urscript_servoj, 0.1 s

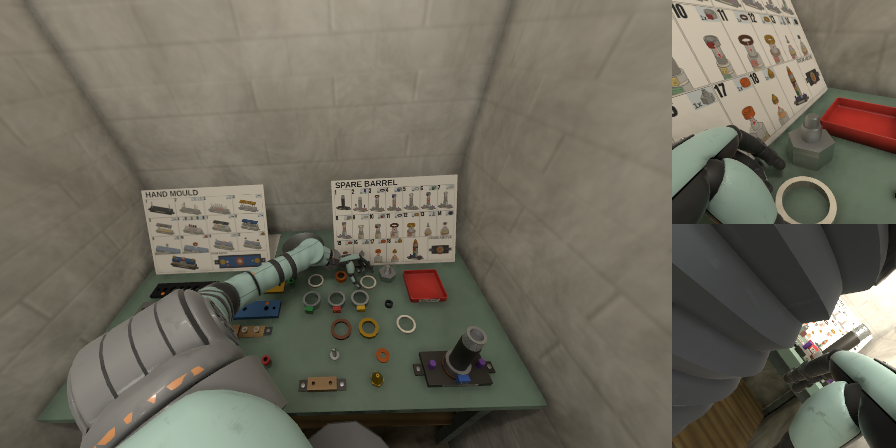R joints -48 20 -5 132 89 -59 -66, 154 -175 13, 24 27 -93, 51 78 36, 81, tips 13 -10 103, 18 89 104, 3 90 105. L joints 9 47 -9 78 110 -49 7, 476 355 19, 7 -70 -71, -100 -10 0, 44, tips 12 -1 104, 13 -78 105, 5 -37 62. Torso joints 297. Base. Head 45 36. Camera 90 63 637, 53 57 -63, 70 -71 -5
servoj([-0.8378, 0.3458, -0.0867, 2.3022, 1.5545, -1.0322, -1.1480]) # right
rq_move(0) # right
set_thumb([0.013, -0.010, 0.103]) # right
set_index([0.018, 0.089, 0.104]) # right
set_middle([0.003, 0.090, 0.105]) # right
servoj([0.1566, 0.8141, -0.1567, 1.3537, 1.9183, -0.8529, 0.1235]) # left
rq_move(117) # left
set_thumb([0.012, -0.001, 0.104]) # left
set_index([0.013, -0.078, 0.105]) # left
set_middle([0.005, -0.037, 0.062]) # left
set_torso([0.297])
set_base([0.000, 0.000, 0.0000])
set_head([0.7837, 0.6284])

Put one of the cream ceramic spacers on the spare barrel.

servoj([0.1578, 0.8074, -0.1600, 1.3506, 1.9129, -0.8480, 0.1204]) # left
rq_move(116) # left
set_index([0.013, -0.079, 0.105]) # left
set_middle([0.005, -0.037, 0.063]) # left
set_base([0.000, 0.000, 0.0003])
set_head([0.7824, 0.6284])
